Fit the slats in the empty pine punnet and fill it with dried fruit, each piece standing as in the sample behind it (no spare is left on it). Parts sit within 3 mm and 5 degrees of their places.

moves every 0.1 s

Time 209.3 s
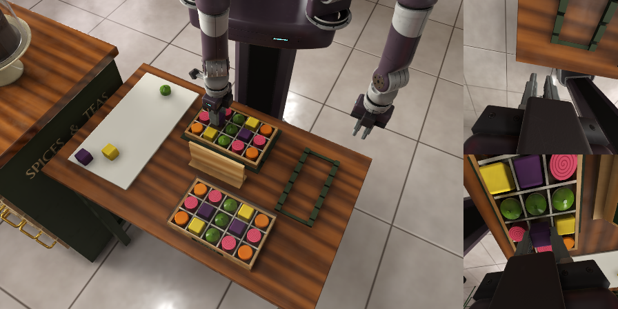C558 R489718419500600500451500413036e487591423 L594708395500600500413500549017e586584415

hold
hold
hold
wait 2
R499500500
hold
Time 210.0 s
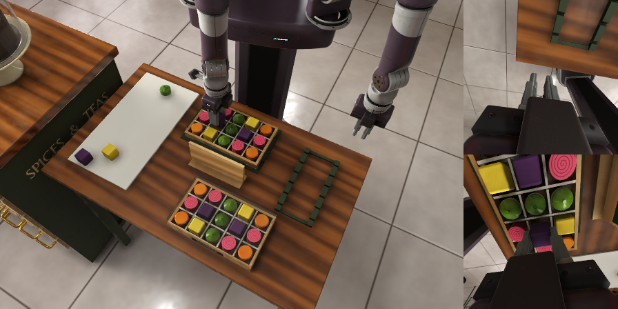C558 R488718418500600500451500413036e487591423 L594707395500600500413500549017e586584415

hold
hold
R500503501
R500508502
R499511502
R499512502
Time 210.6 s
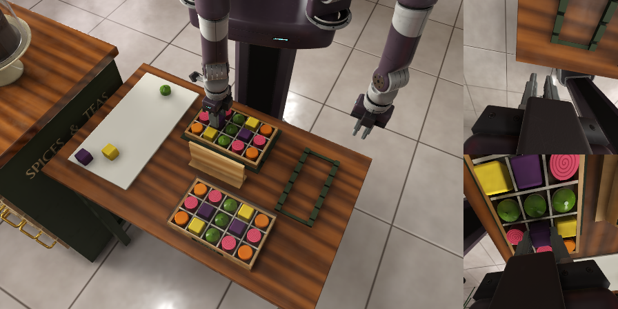C558 R488721419500600500451500413036e487595421 L594707395500600500413500549017e586584415

R500509501
R500506501
R499503501
hold
hold
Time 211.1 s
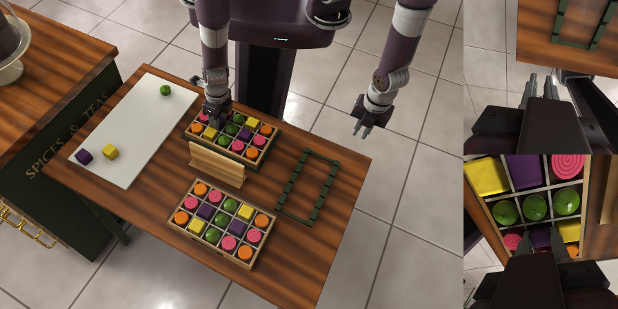C558 R488725419500600500451500413036e488598420 L594707395500600500413500549017e586584415

R500499501
R500499501500500500503
hold
R499498501
R499491501
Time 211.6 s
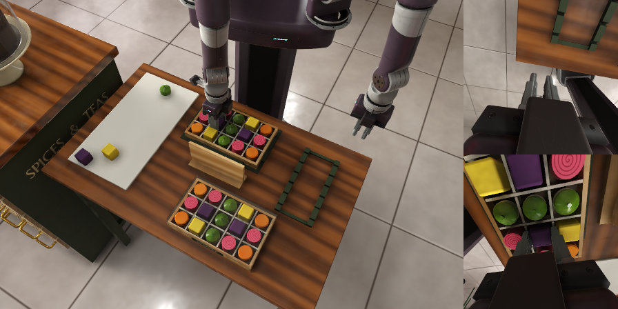C558 R488724419500600500451500413039e488598420 L594707395500600500413500549017e586584415

R500482501
R500468501
R499456501
R496450501
R492453503
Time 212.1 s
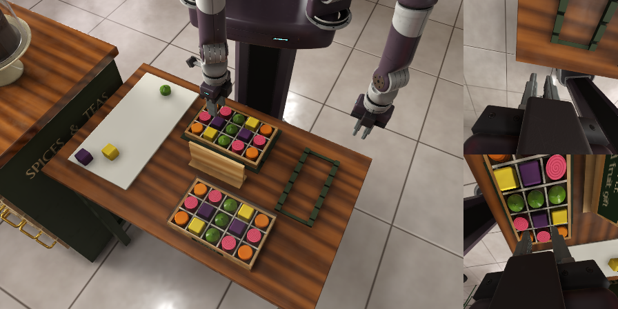C558 R488703419500600499451500413039e486580429 L594708395500600500413500549017e586584415

R480463506
R468475508
R457487510
R452496511500500500531
R456501511
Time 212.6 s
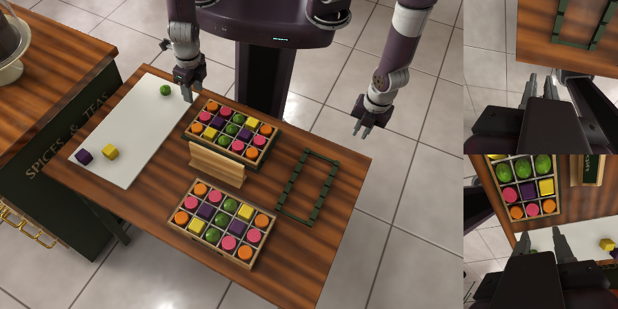C558 R469695423501600499451500413059e471569438 L594707395500600500413500549017e586584415

R463503510
R475505507
R487507504
R494505503
hold
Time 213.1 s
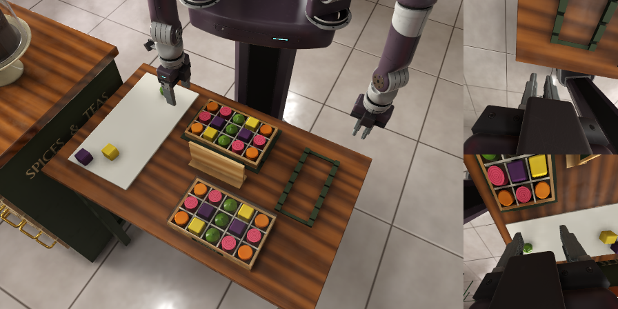C558 R460697425500600500451500413070e463572438 L594707395500600500413500549017e586584415

hold
hold
hold
hold
hold
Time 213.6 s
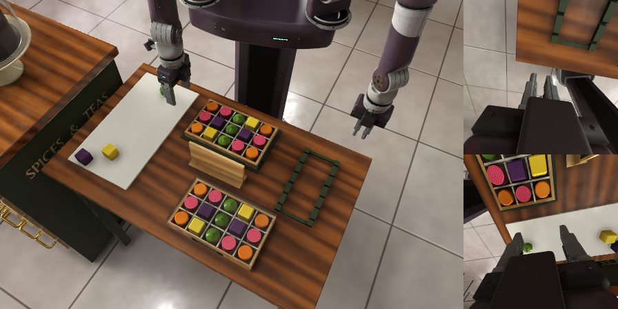C558 R460697425500600500451500413070e463572438 L594707395500600500413500549017e586584415

hold
hold
hold
hold
hold
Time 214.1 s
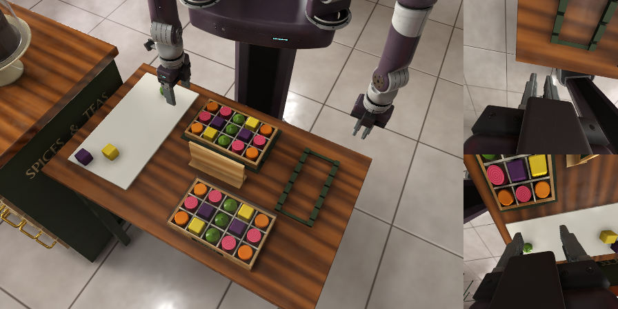C558 R460697425500600500451500413070e463572438 L594707395500600500413500549017e586584415

done
